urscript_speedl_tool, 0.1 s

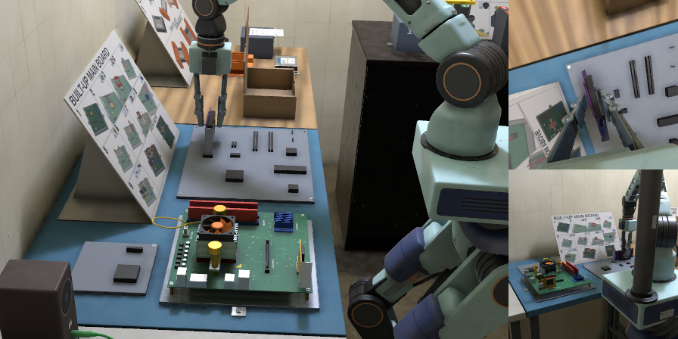R -86 663 1473, 0 100 0, 100 0 -3, 33. Base. Camera 727, 2 48 88, 100 -3 0

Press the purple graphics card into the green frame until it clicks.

speedl(in_tool([0.000, 0.000, 0.000, 0.00, 0.00, 0.00]), a=5)
rq_move(254)
set_base([0.000, 0.000, 0.00])
